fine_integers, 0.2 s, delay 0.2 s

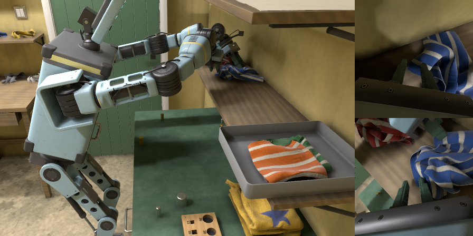R 629 77 1171, 34 46 -82, 81 -59 1, 24. L 777 130 1164, 51 -43 -74, -60 -80 6, 33. Base. Camera 309 -1199 1600, 10 88 -47, 99 -11 0
62894,7699,117075,-24605,-12556,-7852,2416,77652,12977,116426,25731,-8205,9553,3285,0,0,0

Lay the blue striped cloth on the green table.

63098,7774,116155,-24606,-12554,-7854,2417,77724,12800,115869,25746,-8072,9481,3284,-7,-4,-1
